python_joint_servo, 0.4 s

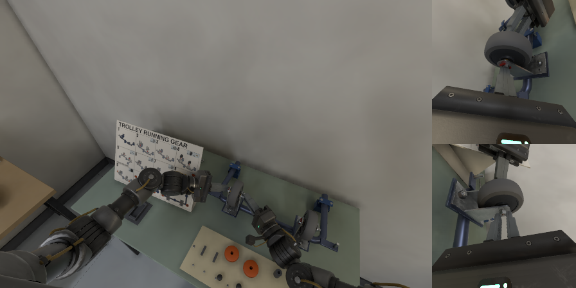R joints 21 25 -85 83 43 6 -52, 504 -47 136, 79 61 0, 0 -1 100, 12. L joints 23 19 -32 75 -51 1 134, 534 40 136, 28 -89 -37, -55 17 -82, 0. Torso joints 926. Base. Camera 130 13 816, 68 10 -73, 15 -99 0
right.servo_j([0.371, 0.443, -1.483, 1.443, 0.753, 0.097, -0.906])
right.gripper.move(0.012)
left.servo_j([0.406, 0.338, -0.553, 1.315, -0.898, 0.025, 2.335])
left.gripper.move(0.000)
torso.move(0.926)
base.move(0.000, 0.000, 0.000)

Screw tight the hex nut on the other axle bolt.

right.servo_j([0.398, 0.505, -1.442, 1.594, 0.585, -0.117, -0.707])
right.gripper.move(0.000)
left.servo_j([0.407, 0.335, -0.555, 1.313, -0.899, 0.026, 2.334])
